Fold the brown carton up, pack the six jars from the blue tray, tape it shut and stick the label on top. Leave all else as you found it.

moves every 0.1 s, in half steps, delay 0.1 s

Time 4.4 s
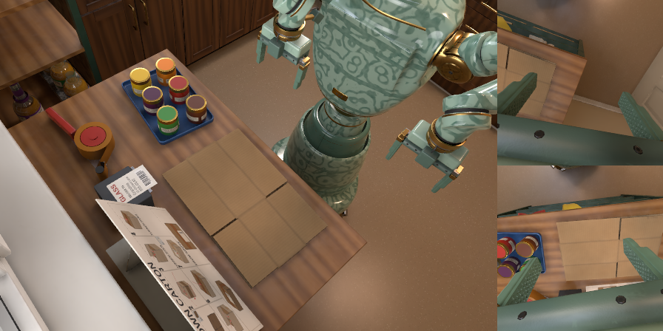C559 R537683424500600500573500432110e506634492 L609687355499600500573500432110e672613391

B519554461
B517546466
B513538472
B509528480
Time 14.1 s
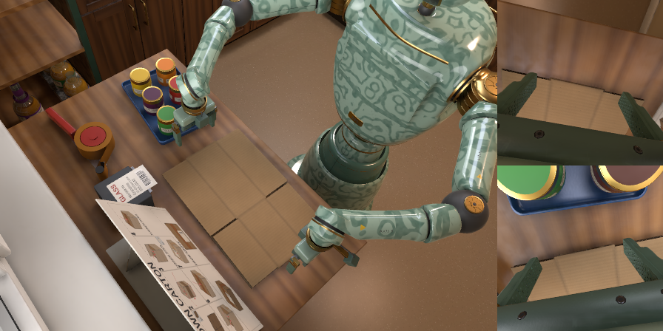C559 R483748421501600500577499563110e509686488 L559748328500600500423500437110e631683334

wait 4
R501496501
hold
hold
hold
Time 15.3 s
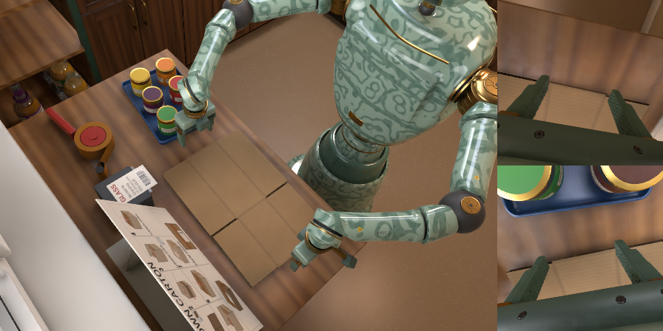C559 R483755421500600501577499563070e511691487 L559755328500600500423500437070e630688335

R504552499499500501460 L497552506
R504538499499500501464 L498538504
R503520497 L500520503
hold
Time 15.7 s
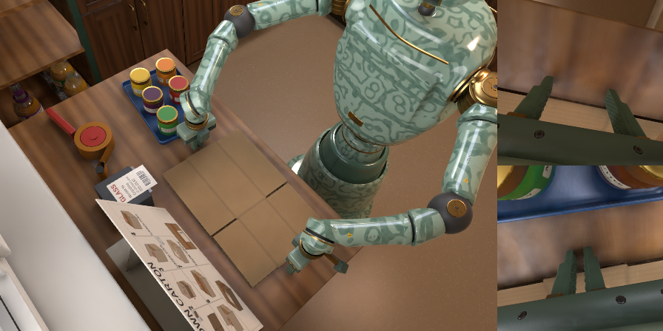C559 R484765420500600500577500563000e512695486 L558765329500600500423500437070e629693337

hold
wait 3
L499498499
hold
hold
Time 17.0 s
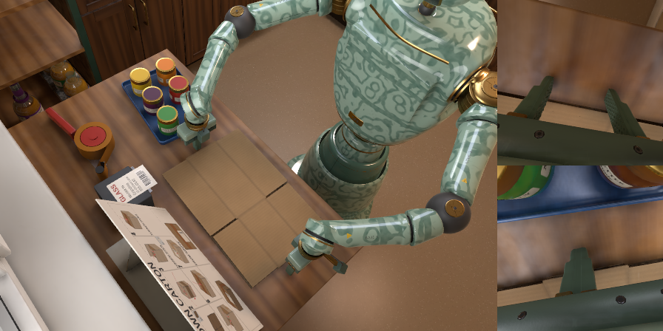C559 R484765420499600500578501563000e512695486 L559766329500600500423500437070e629693337

L500506500
L500510500
hold
hold
R507498493 L491506508
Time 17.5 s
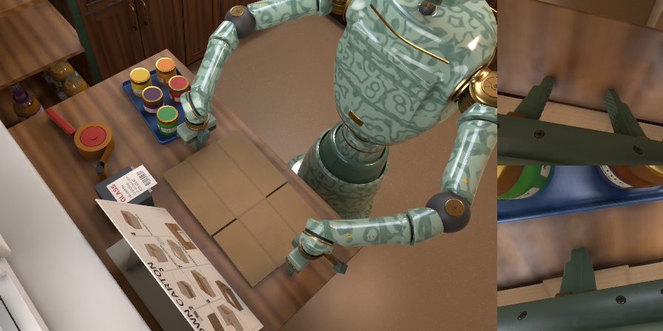C559 R484765420499600500578501563000e512695486 L559766329500600500423500437070e628694338

R512490486 L484502518500500500500
R518488478 L487500518
R521492475 L494500508
R525498471
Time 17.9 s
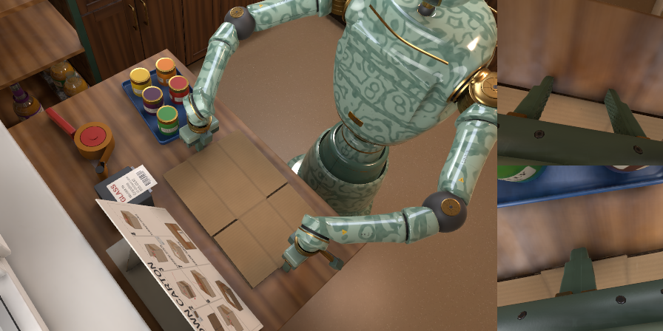C559 R486764417499600501578500563000e512694483 L557766331501600499422500437070e627694338

R529500464
R528500468
hold
hold
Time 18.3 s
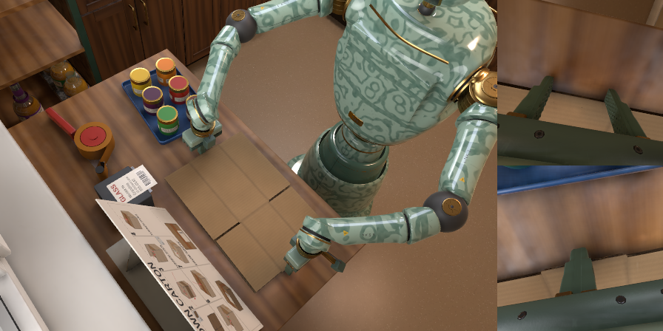C559 R488764415497600502578501563000e513694481 L558766329502600497422500437070e627693338

hold
R522488477
R525476474
R525458474
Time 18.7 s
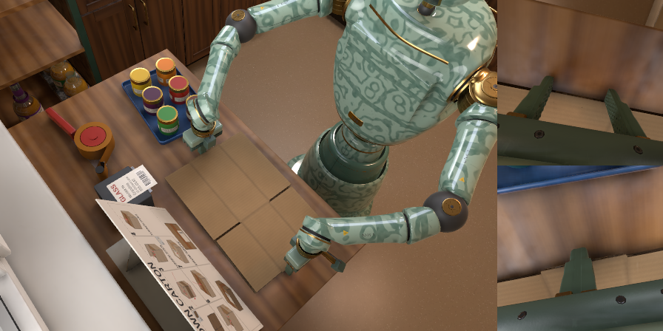C559 R488762415497600503578501563000e513693481 L558766329502600497422500437070e627693338

R523444475
R523432475490498498500
R525422471487498501500
R529418467484498507500
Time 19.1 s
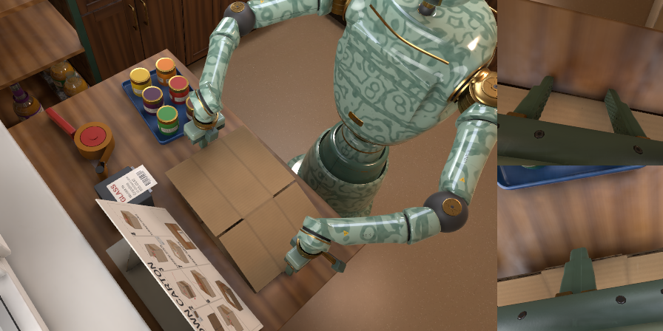C559 R490748413494600500577504563000e511687482 L558766329502600497422500437070e627693338

R534418460480500511500
R543424452480500514500 L488500519510500507500
R548428444481498515500 L490498515514500512500
R554436435483498516500 L494496508525500521500
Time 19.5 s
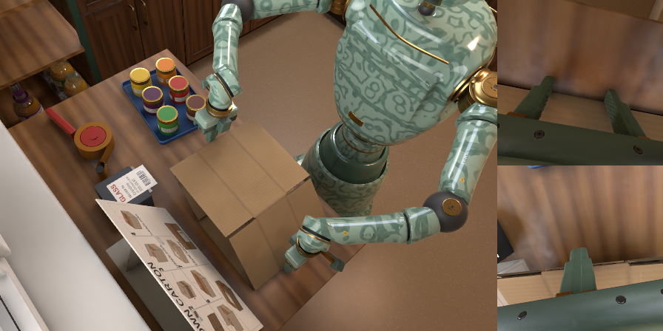C559 R497731404483598488576521562000e510679483 L557766331499600502422500437070e628694338

R556444431481500518500 L497496506536500529500
R560454427483500516500 L501494501543498534500
R563466424485500517500 L501494499543500534500
R565480423 L500494497541500535500
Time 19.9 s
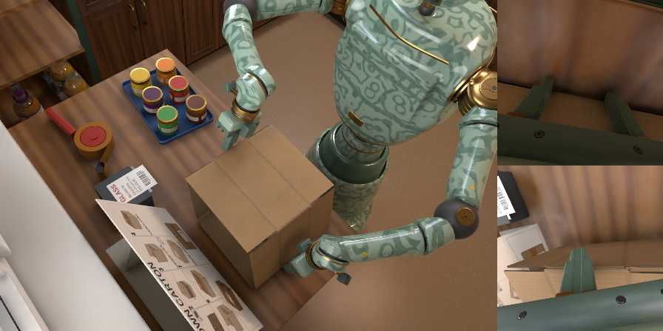C559 R509722389471593477572537558000e512675473 L557766331477593529422500437070e637699336

R565492423 L500494497541498535500
R563502424 L502492496539498532500
R559510428499498501500 L504494496533500529500
R553518437 L503496497529500525500
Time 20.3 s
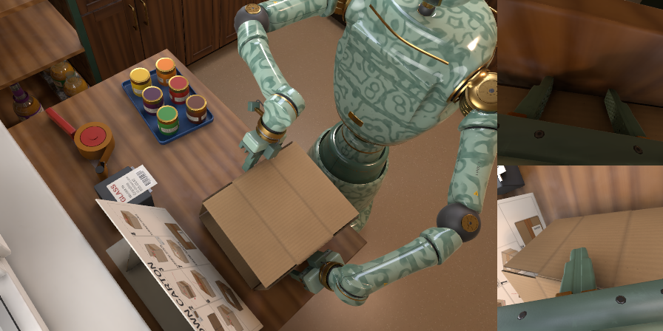C559 R522722373469592477572539558000e521674456 L557765330457574552422500437070e642706337

R543520452 L501496499525500521500
R512504489 L499496501515500513500
R478486529 L500498503503500503500
R451476562 L500500506486500488500
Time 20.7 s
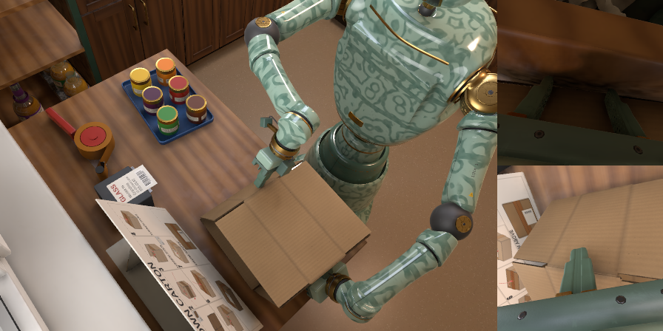C559 R526723368469592476571539558000e525675451 L557765330450562561422499437070e640709339

R437480579 L498502507471500475500
R432488586 L497502506463500469500
R431500587502500496500 L497504506459498465500
R432512586507500490500 L500506506455498460500
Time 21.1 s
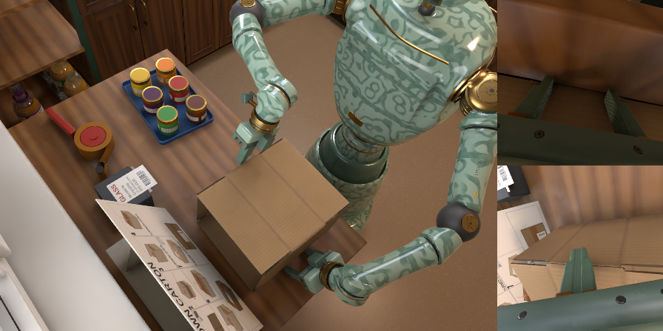C559 R513720384469592475571539558000e515674466 L557765331463581545422500437070e641705337

R437524581513500485500 L504502502449500460500
R441530575516502482500 L525484482444504473500
R448532571510502488500 L546464467442508488500
R471522577491500514500 L554464479440514507500
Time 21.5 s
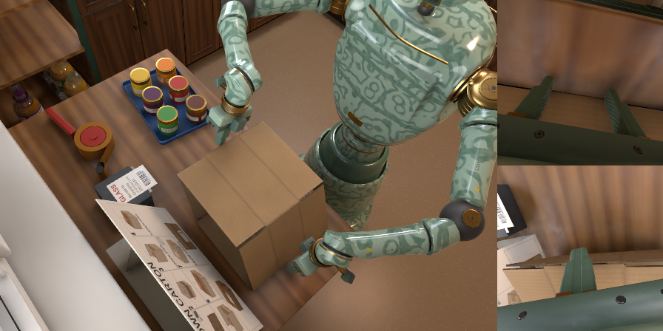C559 R498726402480597484575526561000e509677484 L561762328484599505420490440070e642695333

R492512585470500542500 L548472502436520519500
R506512588466500560500 L542474518431526526500
R509518585474500571500 L540472522427528527500
R516522578482502577500 L542474524426528529500
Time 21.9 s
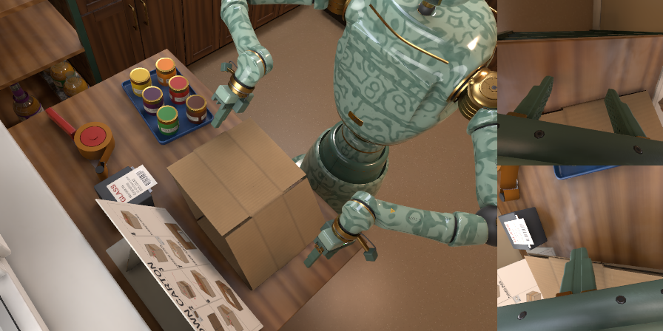C559 R498730421445576466557564552000e509685509 L571756330465586463417453469070e659694330

R526520572485504580500 L542472530424528530480
R546516567486502582500 L541472541423530520500
R567514560490498583500e533596500 L541474552422532505500
R588512549495496585500e541608486 L541480561424532489500
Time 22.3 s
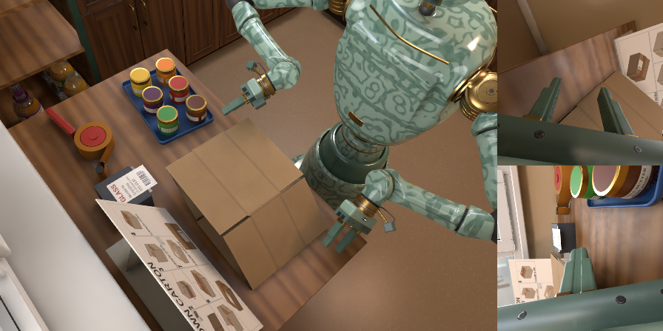C559 R506734435413530461512589543000e514701515 L579750338442551436424438519050e668701333

R601512534497494585540e557618485 L542486568421530478500
R603522502506484565540e556600478 L537490572420528473500
R596540462523476539540e538566462 L529492574419528472500
R582552423536470521522e519536433 L513496570422526466500
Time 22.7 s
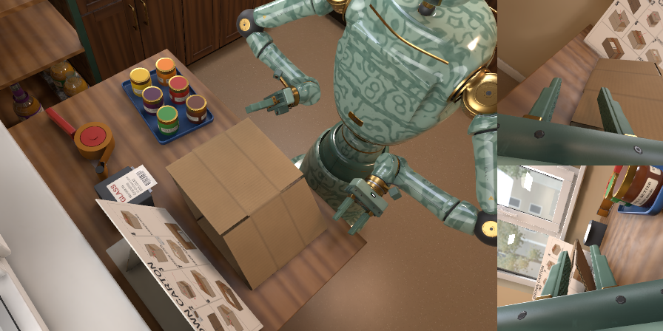C559 R526739436413493451467582546040e524720510 L587747354433522429426474562050e665711337

R572560402541468511500e506516407 L497498564423522459500
R551544422531476507500e501502422 L478500556425518455500
R524520464 L464500550426516454500
L456498547428516452500e437518521
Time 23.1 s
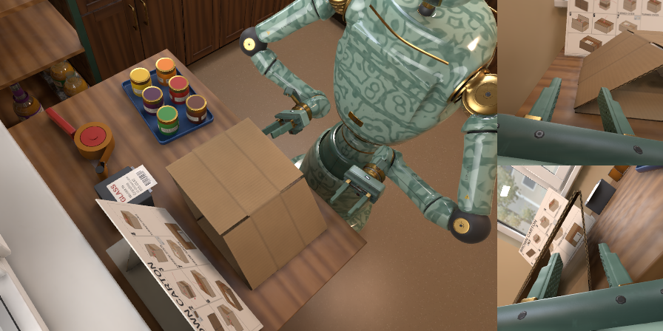C559 R537747422422499437455570555050e525722497 L584747366427506432438534571050e653718342

L455498548429514454500e446516521
L468500533450510467500e466510516
L485500514e487502507
L499500501497502497500e499500499
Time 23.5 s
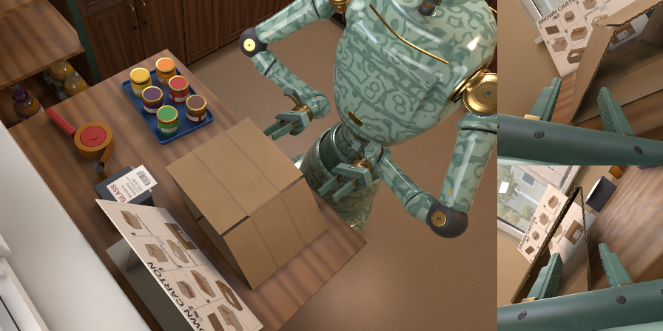C559 R537747422422500437455570556050e525722496 L577747373423500437454569555050e646720345

hold
hold
R482502487497500497500 L483502488497500497500
R465506475493500496500 L467504476493500496500
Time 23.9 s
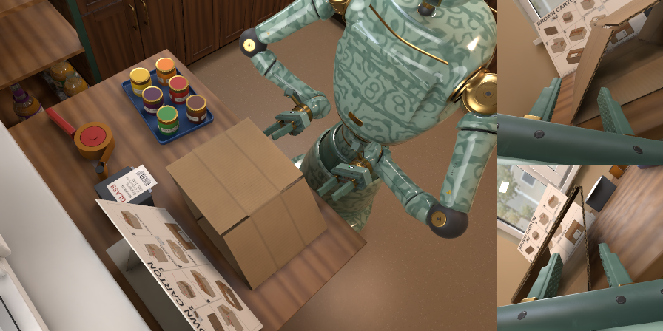C559 R536748421422500437455570555050e525722496 L576747372422500437455570555050e645719344

R457506469492500494500 L457506472492500494500
R458506470493498493500 L458506473493500493500
R460506472493498493500e484474483 L461504473493500493500
R461506476493500493500e486476483 L464504473493500493500
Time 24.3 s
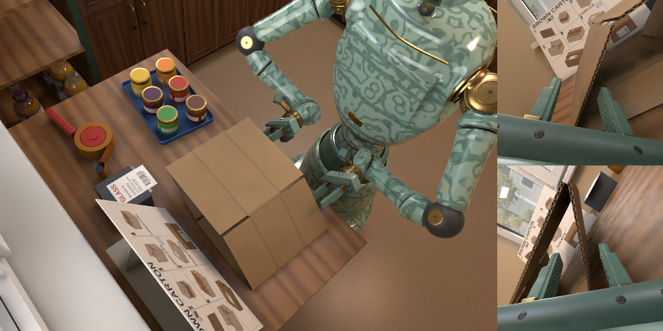C559 R527749414423499437458576550050e521717493 L567748366422500437458575551050e639715343

R476502484 L476504484
R493500496499500499500 L492502494499500499500
hold
R501500501500500500460 L501498501500500500460
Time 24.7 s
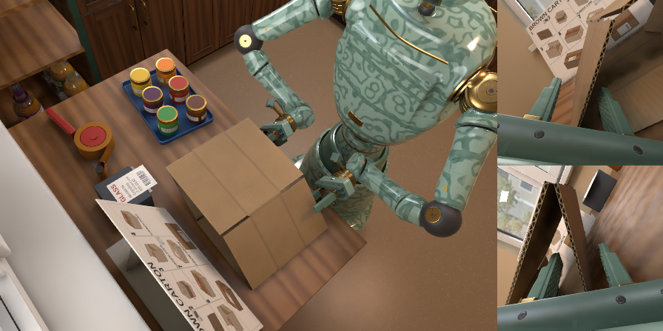C559 R524750412422499437460577549050e521716492 L564749363422500437460577549050e637713343

R500500500500500500460 L501498501500500500460
R500500500500500500468 L500498500500500500460
L500498500500500500483
hold
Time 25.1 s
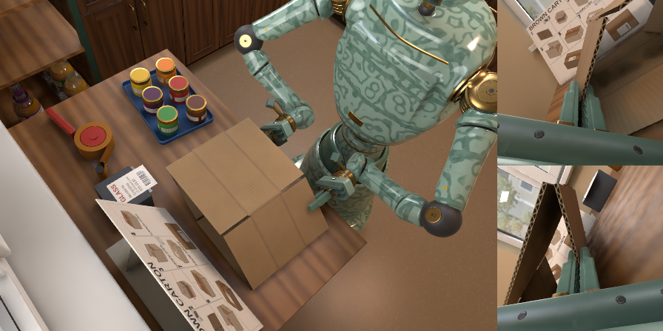C559 R524750412423499437459578548003e521716491 L563749364422500437460577549003e637713343

hold
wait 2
R486436488533500494500 L491436484531496495500e508448468
R473370474565498488500 L480372470564494492500e523398443
R464340468578492487500 L471340464577490491500e527376441
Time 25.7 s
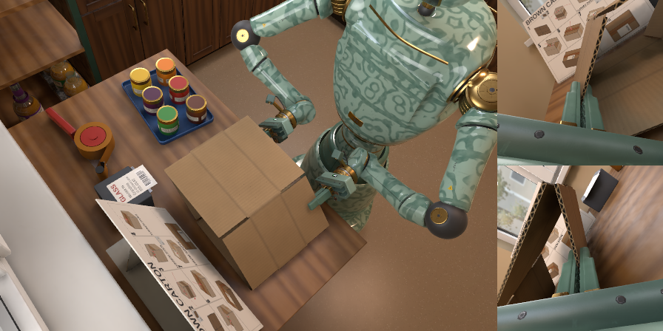C559 R522741410424512437461570560003e518711491 L562740361424513437462570560003e637709340

R464348468575488490500 L471346464574486491500e522386460
R471376475568484488500 L478374474565482491500e512406475
R479406484561484486500e494380500 L488406481560480491500e503422489
R483426488557480485500 L488426484556476489500
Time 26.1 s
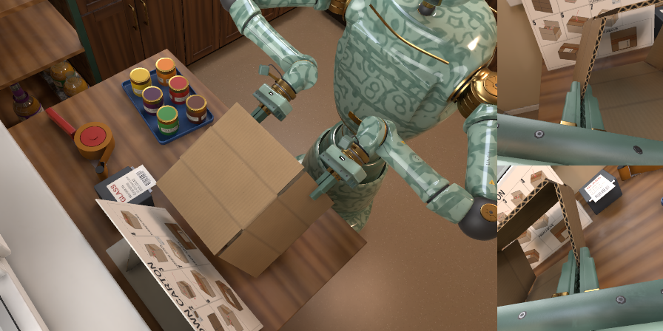C559 R516711403435554446455531584003e508671490 L556711355435555448458531585003e641681330

R482432487556478483500 L485430481553472486500
R478434482553474483500 L484434480549470485500
R479440484552470482500 L484438480550466483500
R489456500554464479500 L489452491552460482500
